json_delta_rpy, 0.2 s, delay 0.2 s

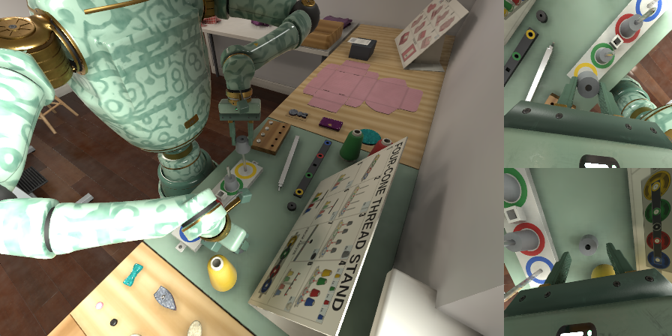R 467 -214 66, 0 26 -97, 100 0 0, 66. L 338 21 153, 12 -22 -97, -87 -50 1, 39. Base. Camera 668 -369 604, -41 52 -75, 83 56 -6

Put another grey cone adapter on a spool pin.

{"right": {"position": {"x": 0.3, "y": -0.1, "z": -0.4}}, "left": {"position": {"x": -0.3, "y": -0.2, "z": -6.6}, "rotation": {"roll": 0.1, "pitch": -0.5, "yaw": 0.0}, "grip": 0.00}}
